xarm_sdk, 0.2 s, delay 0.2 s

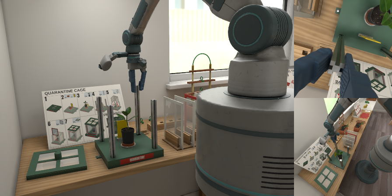R 519 384 268, 0 0 -100, -43 90 0, 19. Base. Camera -646 294 477, 98 3 -21, 2 -100 -3
arm.set_servo_cartesian([518.9, 383.8, 267.9, -179.8, 0.1, -154.7])
arm.set_gripper_position(180)
base.move(0.0, 0.0, 0.0)

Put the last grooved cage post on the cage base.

arm.set_servo_cartesian([517.6, 383.6, 262.0, -179.8, 0.1, -154.7])
arm.set_gripper_position(3)
